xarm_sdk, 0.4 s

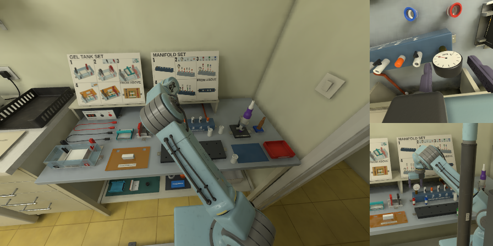R 627 212 112, 0 1 -100, 1 100 1, 65. Base. Head -4 44. Camera 22 179 636, 72 -5 -70, -7 -100 0
arm.set_servo_cartesian([627.2, 211.5, 111.7, 179.6, 0.3, 179.6])
arm.set_gripper_position(766)
base.move(0.0, 0.0, 0.0)
head.move(-4.2, 44.2)

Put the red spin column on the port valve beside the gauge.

arm.set_servo_cartesian([624.1, 211.0, 151.1, 179.6, 0.2, 185.6])
arm.set_gripper_position(400)
base.move(0.0, 0.2, 0.0)
